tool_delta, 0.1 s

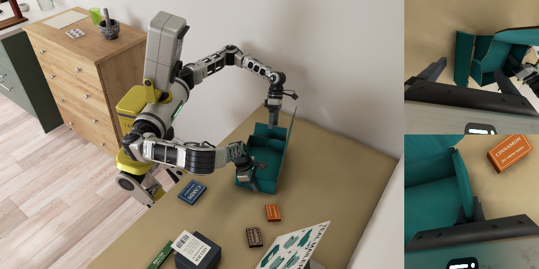R 190 1062 831, 40 90 -14, -34 0 -94, 9. L 297 980 1126, -7 85 -52, -35 -51 -78, 110. Base. Camera 1082, -2 68 74, 100 3 0

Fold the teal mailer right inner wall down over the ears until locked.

R500500502500502500499 L495479537490501500500 B500500500
